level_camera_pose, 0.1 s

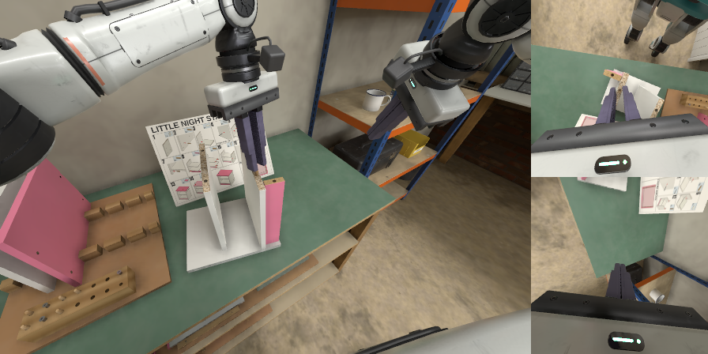R 249 228 387, 2 87 49, -19 -47 86, 0. L -19 266 329, 12 99 -12, -68 -1 -73, 16. Base. Head -15 43. Camera 590, 0 69 73, 100 0 0
R562557347502587549481453586000 L495567332512599488432499427016 B500500500 E500500

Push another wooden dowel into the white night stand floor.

R562557347502587549481453586005 L495567332512599488432499427000
